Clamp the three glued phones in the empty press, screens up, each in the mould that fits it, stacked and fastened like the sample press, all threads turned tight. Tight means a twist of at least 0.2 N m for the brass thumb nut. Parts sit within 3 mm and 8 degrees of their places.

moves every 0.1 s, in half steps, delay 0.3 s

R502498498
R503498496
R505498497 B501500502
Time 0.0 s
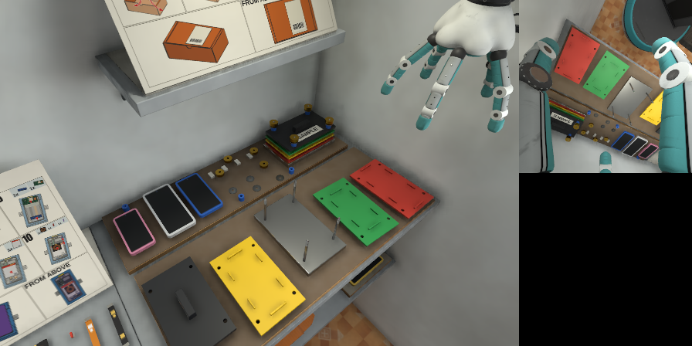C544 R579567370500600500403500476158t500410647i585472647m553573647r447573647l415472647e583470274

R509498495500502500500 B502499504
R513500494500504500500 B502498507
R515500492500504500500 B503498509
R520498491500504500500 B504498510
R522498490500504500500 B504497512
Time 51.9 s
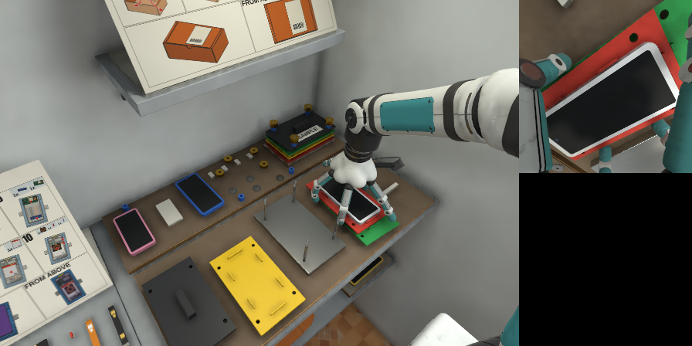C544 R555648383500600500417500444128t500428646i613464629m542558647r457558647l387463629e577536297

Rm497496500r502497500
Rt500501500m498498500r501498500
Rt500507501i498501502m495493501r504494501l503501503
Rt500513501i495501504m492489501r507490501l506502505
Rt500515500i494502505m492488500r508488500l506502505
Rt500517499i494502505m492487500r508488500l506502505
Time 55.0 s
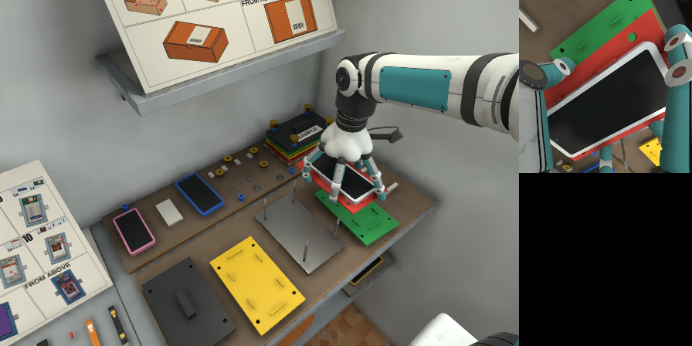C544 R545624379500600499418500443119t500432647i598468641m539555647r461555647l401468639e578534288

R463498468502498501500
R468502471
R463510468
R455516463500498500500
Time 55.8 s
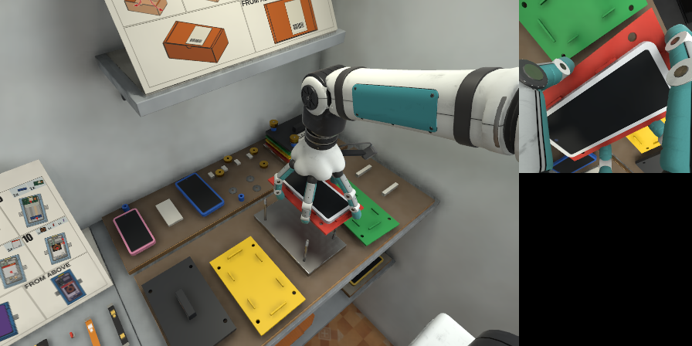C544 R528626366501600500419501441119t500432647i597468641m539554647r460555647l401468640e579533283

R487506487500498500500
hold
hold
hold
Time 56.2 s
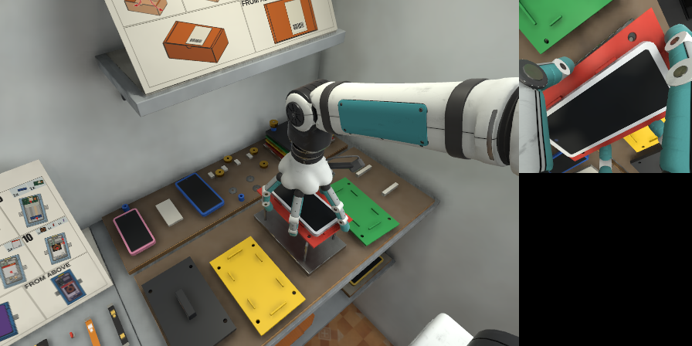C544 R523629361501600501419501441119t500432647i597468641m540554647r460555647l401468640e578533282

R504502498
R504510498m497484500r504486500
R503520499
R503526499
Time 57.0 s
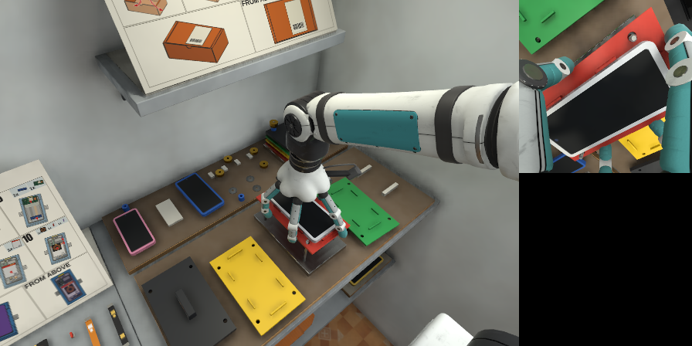C544 R523634361501600501420501440119t500432647i597468641m540554647r460554647l401468640e577534283

R503538499
R503528499t500512500i495502503m496489500r503490500l505502503
R503512499502502501500t500504500i498501501m499496500r501496500l502501501
Rt500499500i499500500m501500500r499500500l501500500
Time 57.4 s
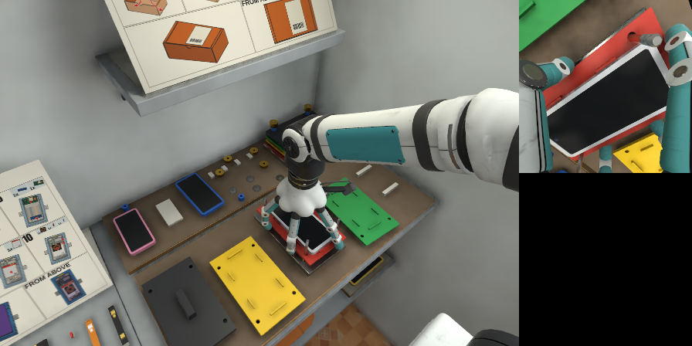C544 R523647361501600500420501440119t500432647i597468641m540554647r460554647l401468640e574534288

Ri499500500m501501500r499500500l501500500
Rr499501500l500500501
Rt500499500i501500500m501501500l499500500
Rt500497500m502503500r498502500
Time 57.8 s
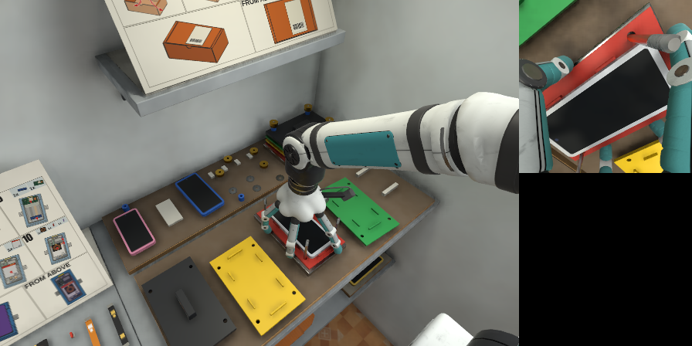C544 R523649361500600501419501441122t500430647i597468641m541555647r460556647l402468640e573534289

Rt500495500i505499497m504505500r496505500l496499497
Ri510497493m503504500l491497493
Rt500498500i511497492m501502500r498502500l490497492
Ri509497493l491497493
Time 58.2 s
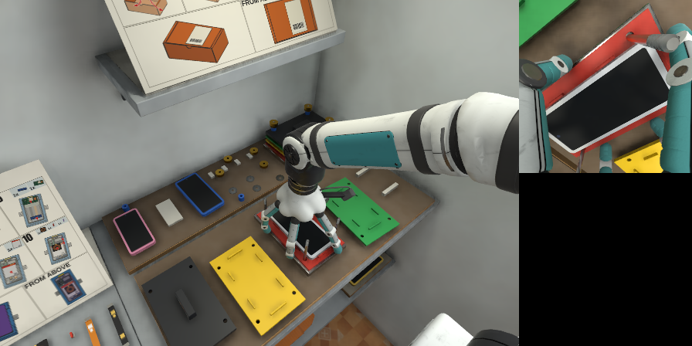C544 R523649361501600501419501441126t500428647i598468640m542557647r459557647l401468640e573534289

R501484498i506498495l494498495
R501464498i504499496
R502448501
R502444501t500502500i502499498m499499500
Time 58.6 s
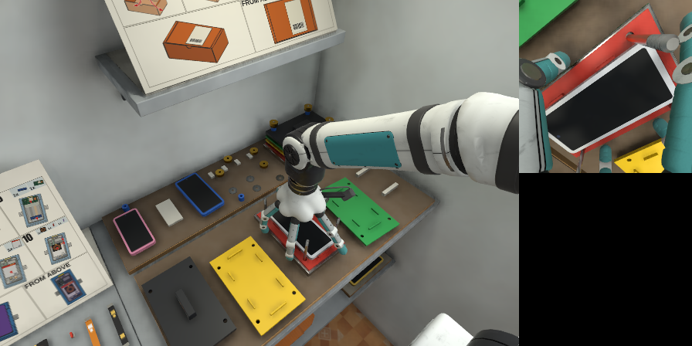C544 R523649361501600501419501441132t500426647i609465632m544560647r456560647l389464631e573534289

R492458502t500505500m497497500r502497500l497499497
R481482505t500508500m495494500r504494500l497499497
R465500511502500501500t500510500m494492500r506492500
R448508515t500508500m493491500r506491500
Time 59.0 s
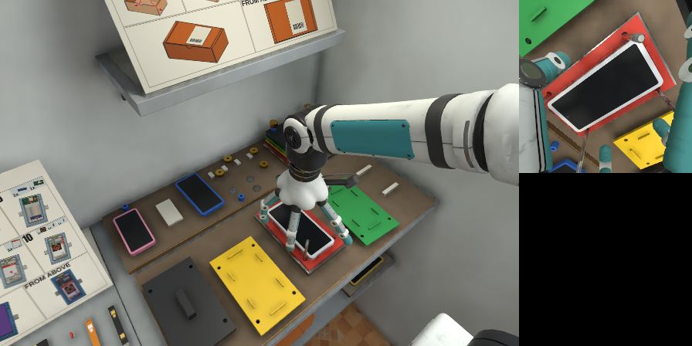C544 R522638361500600501419501441131t500427647i612463629m543559647r456560647l390464632e576534285

R434512520503500502500t500506500m493491500r507491500
R423514525502498504500t500504500m493490500r507491500
R419514528502498504500t500505500m497496500r507491500
R420514531502500504500t500506500m497496500r503496500
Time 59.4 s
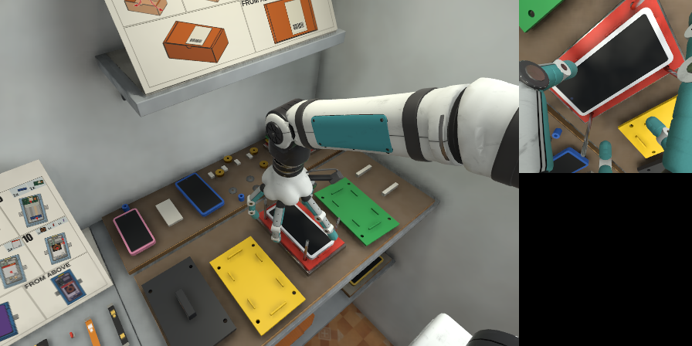C544 R513638364500600502419502441109t500437647i613463629m536550647r463551647l390464632e573534289

R422514532502500504500t500507500m498497500r502497500
R422514532501500506500
R423514533t500505500
R423514533502500504500t500504499i499501501m497496499r503496499l498499498
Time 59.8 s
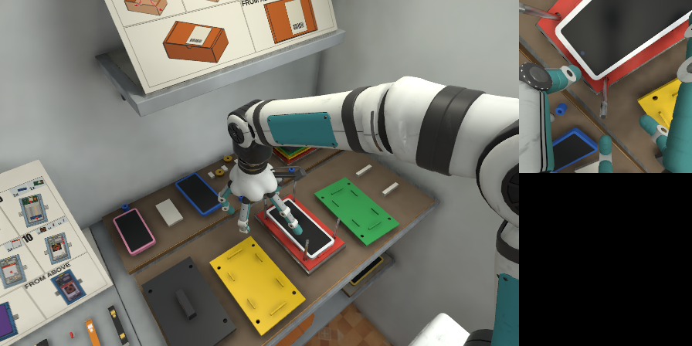C544 R495642370499600504419501441093t500443647i613463629m532544647r469543647l390464632e562538298

R425514531t500501500i500500501m500499500r501499500l497499497
R428512529
R443510524502498501500r499501500l497499497
R461508518
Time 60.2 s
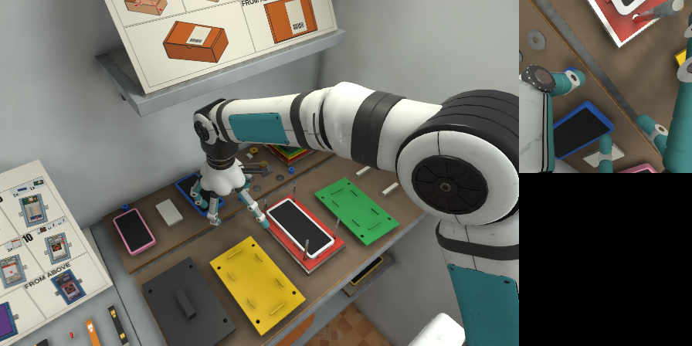C544 R477645377497600505419500441084t500450646i613463629m529540646r471540647l390464632e550545308

R480504509t500501500i501500499l497499497
hold
hold
hold
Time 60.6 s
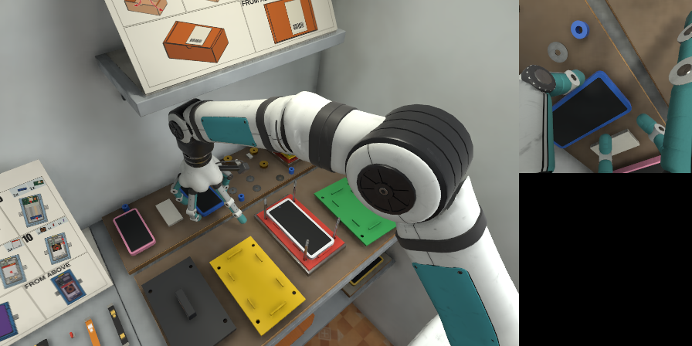C544 R466648382497600505420500440086t500448647i611464630m530541647r470541647l389464631e541553314

hold
hold
R497500512500494500500
R493506524500490500500
R495516520500492500500
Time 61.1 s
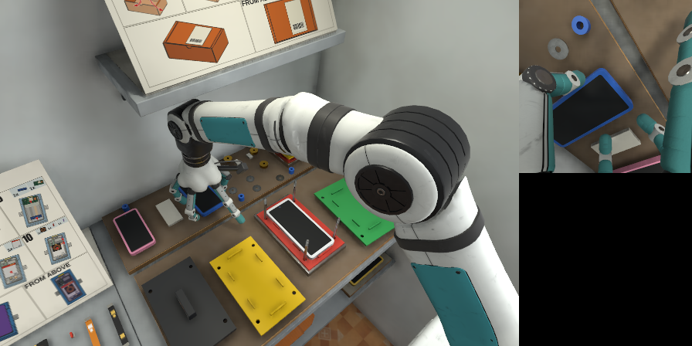C544 R465648382496600505420500440085t500449647i611464631m530541647r470541647l389464631e540554314

R499520509t500502500m499499500r501499500l498500498
R501510503500500500500t500505500m497496500r503496500
Rt500505500
Rt500505500m497496500r503496500l498499498
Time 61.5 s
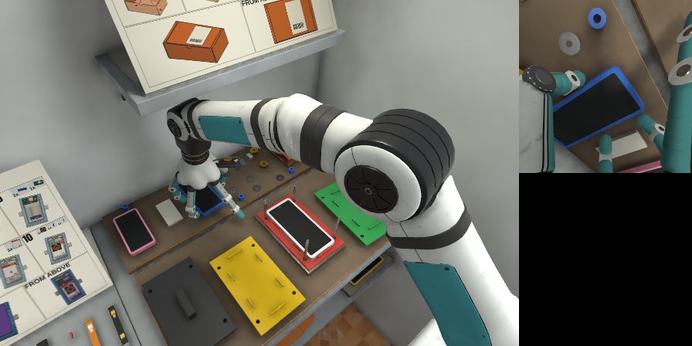C544 R464650386497600505423500436085t500449647i611464631m530541647r470541647l389464631e538557317

Rt500505500m497496500r503496500
Rt500501500m497496500r500499500
Rt500504499i501500499m497497499r502497499
Rt500511497i499500501m494492498r506492498l501500501
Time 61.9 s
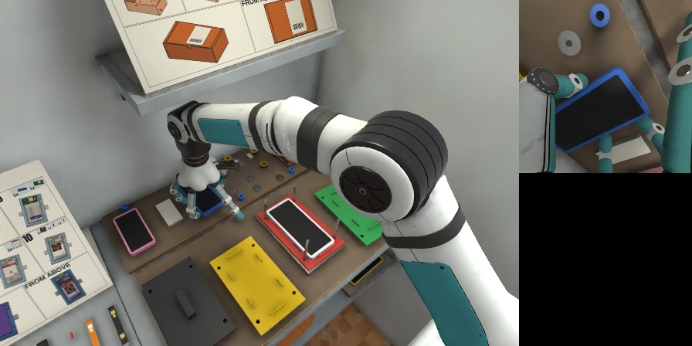C544 R464651386497600505423500436076t500454647i611464631m528537647r473538647l389464631e538557317

Rt500518494i496501504m491488495r510487495l504501504
Rt500519494i493502505m491487496r509486496l507502506
Rt500519494i493502506m491486496r509486496l507502506
R503498499i494502505m492486496r508486496l506502505
Ri494502504l505502504
hold
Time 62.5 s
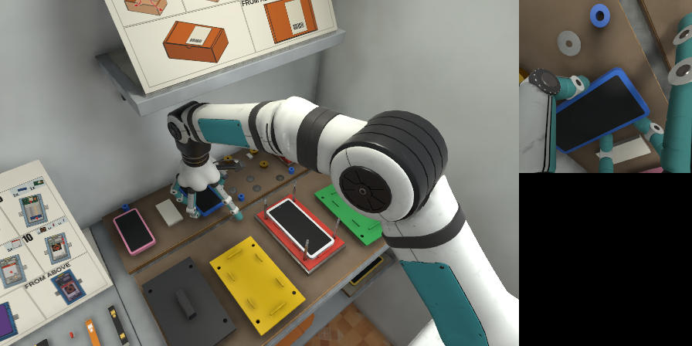C544 R464652386497600505423500436072t500457646i605466636m525536646r475536646l393465635e538557317

R503496499
R507488493i495502503r507485496l502500501
R511478486i494502503
R517474476503500499500
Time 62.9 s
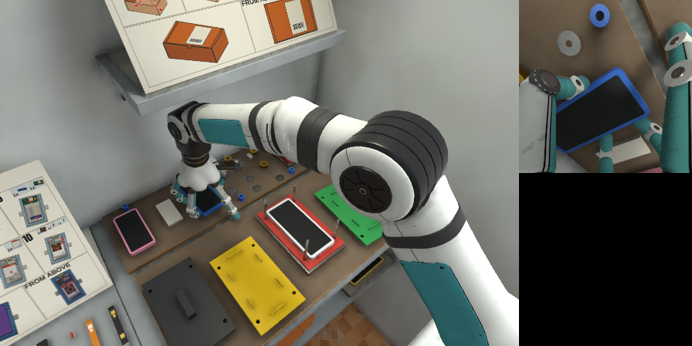C544 R464652386497600505423500436071t500457646i599468640m525536646r475536646l399467639e538557317

R521478466504500500500i496501502m493485496l502501501
R521480461504500500500i496501502l503501502
R521480461504502498500
R526474455502502497500m494485496l503501502
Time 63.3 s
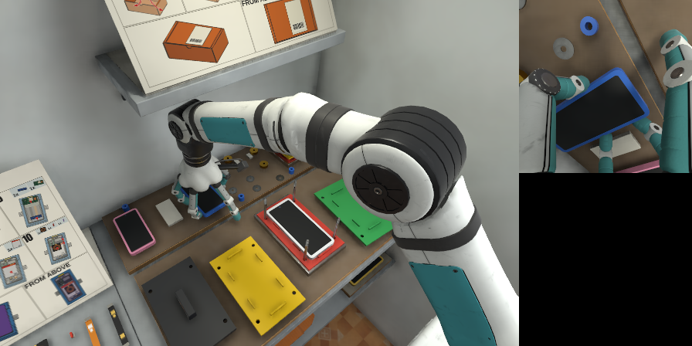C544 R466648382497600506423502436071t500456646i593470643m525536646r475536646l401467640e540554315

R529470445500502496500
R529474450
R524486461
R524494461
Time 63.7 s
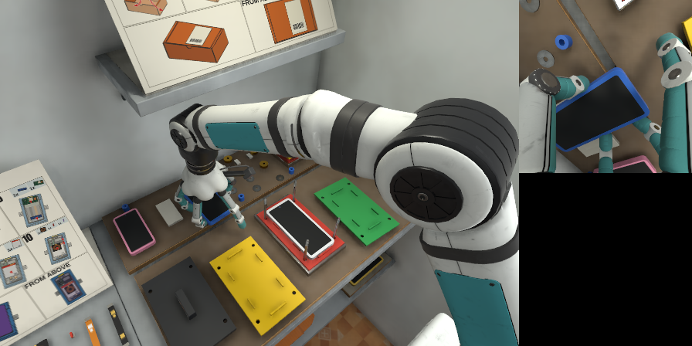C544 R471644373498600508423504437071t500456646i590471645m525535646r475536646l404468642e545548307

R530494451r506485496
R541494434500502500500
R552496419
R558496414498502499500
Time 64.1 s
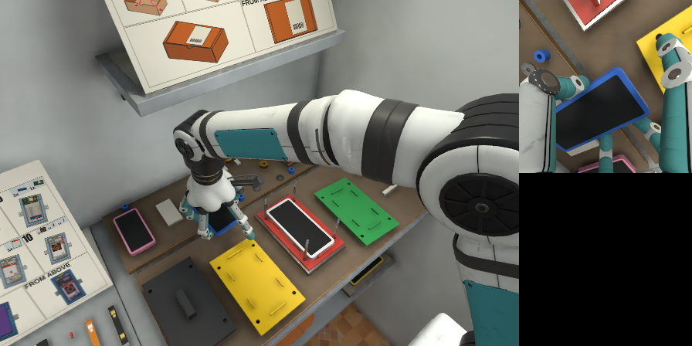C544 R476641363500600508422505437071t500456646i590471645m526535646r475536646l404469642e551542301

R558496414
R560496415499502497500
R559496416501502498500
R552496427m494485496r505484495
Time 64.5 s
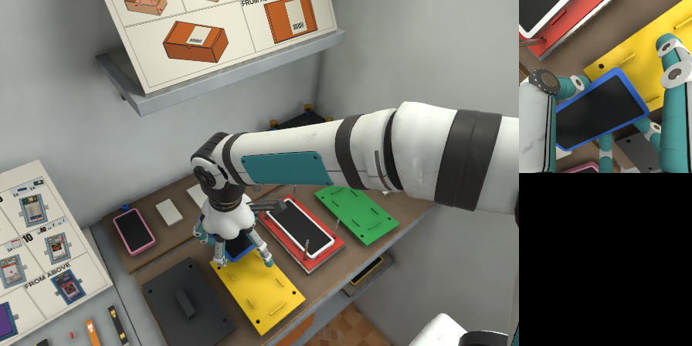C544 R487641346500600508421505438071t500456646i590471645m526535646r475536647l404469642e562536290

R544496440
R531500458498502499500
R518504474
R510516487
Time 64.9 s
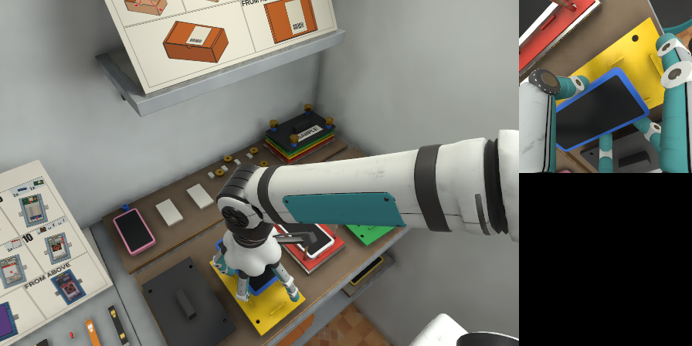C544 R500641327500600509421506439071t500456646i590471645m525535646r474535647l404469642e580533278

R506522494
R503516499
R502504501
Rm495485496
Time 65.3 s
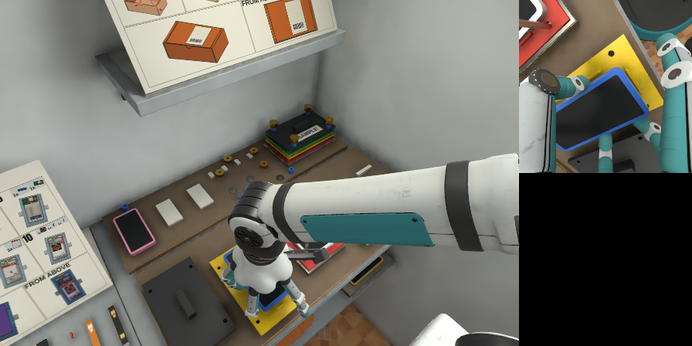C544 R502643324501600509420506440071t500456646i590471645m525535646r474535647l404469643e582533277

hold
R502498501
R502506501497500501500t500518495m496486497r504485496
R502512501494500501500t500517495m497486497
R501510503r503486496
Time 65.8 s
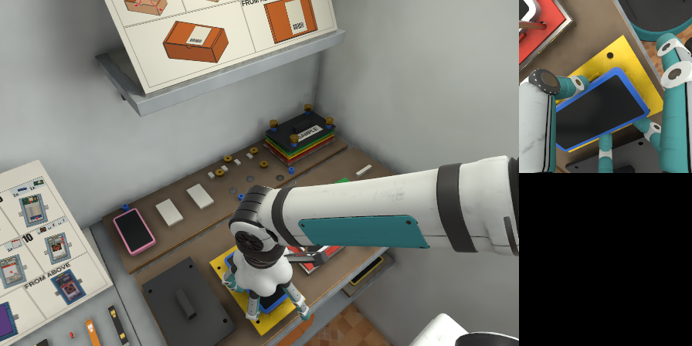C544 R502645324501600508420506440071t500456646i590471645m526535646r474535647l404469643e581533277

R498506503t500513497m497490498r503490498
Rt500505499m499497499r501496499l500501500
Rt500500499m500501500r500501500l501500500
Rt500500499r499501500l499500500
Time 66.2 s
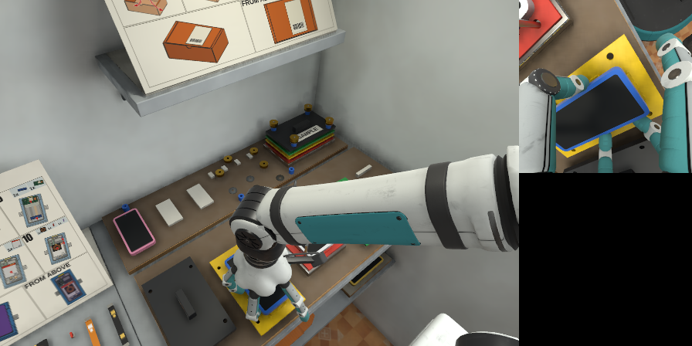C544 R502647324501600506420504440072t500455647i590471645m526535646r474535647l404469643e579533278

Rt500500499m500501500r499501500l500499500
Rm501501500r499501500
Rt500498500m502503500r498502500l501500500
R502500501t500497500m503504500r498503500l499500499
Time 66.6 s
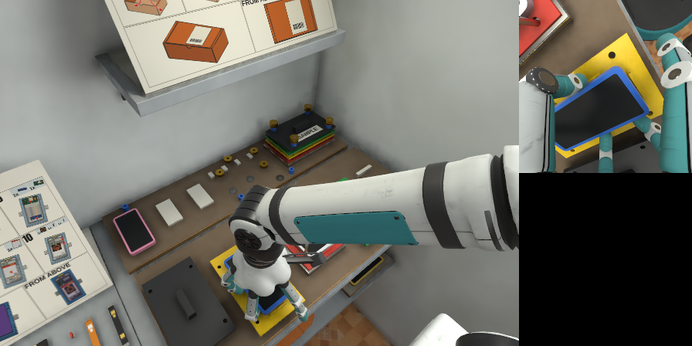C544 R502647324500600506420504440075t500453646i590471645m526536646r474537647l403469642e578533278

Rm503505501r498502500l499500499
R502500501t500499500l496499498
Rm503504501l495499497
hold
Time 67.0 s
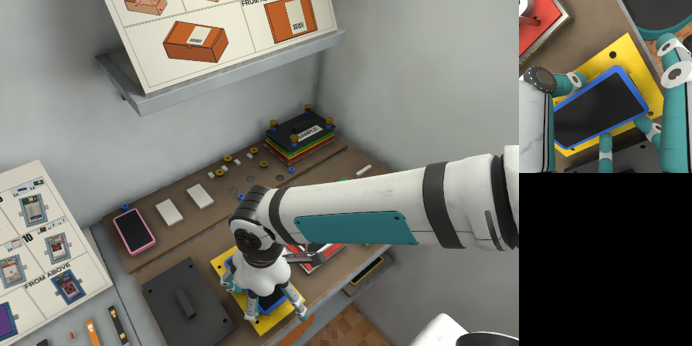C544 R502647324500600506420504440080t500450646i590471645m528537646r472539647l409470645e578533278

Rl495499497
R501500498l495499496
R499500497
R498500496
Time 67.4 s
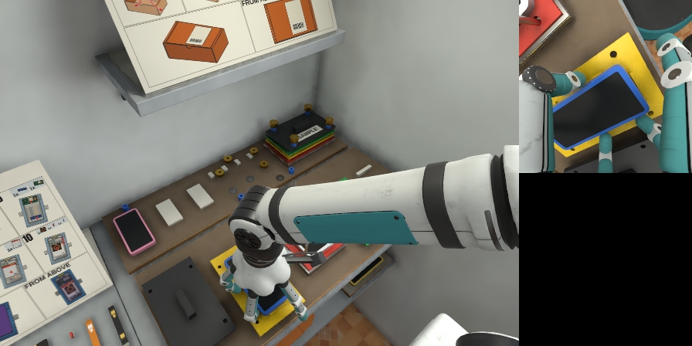C544 R501647324500600506420504440082t500450646i590471645m529539646r472539647l407469644e578533278

R497500498t500498500i505498497m503504500r498502500l494498496
R498500499t500495500i513496492m505508500r496505500l483495487
Rt500491500i513496492m508512500r494508500l487496490
Rt500489500i513496492m509514500r494509500l486496489
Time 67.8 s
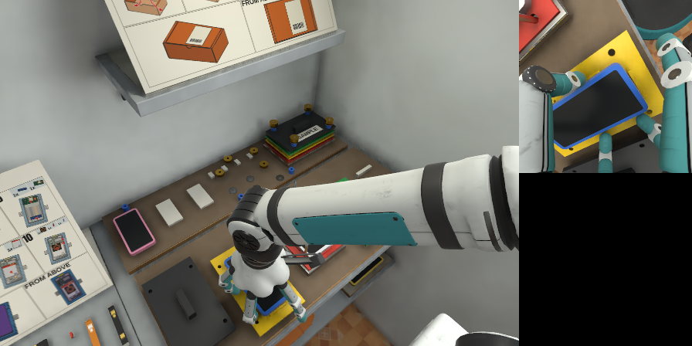C544 R501647323500600506420504440083t500449646i590470645m530540646r471539647l405469643e578533279

Rt500489500i510497493m510515499r493510500l493498494
Rt500490500i509497493m510515498r493510500l495498496
Rt500490500i506498495m505507500r493510500l496498496
Rt500491500i504499496m501502501r494508500
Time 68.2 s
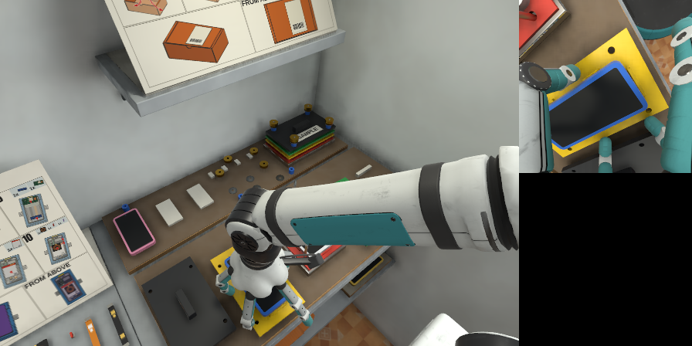C544 R500647323500600506420504440106t500440646i605466636m538552647r466547647l393466635e578533279

Rm499498501l497499497
Ri501500499
Ri504499496
Ri504499496
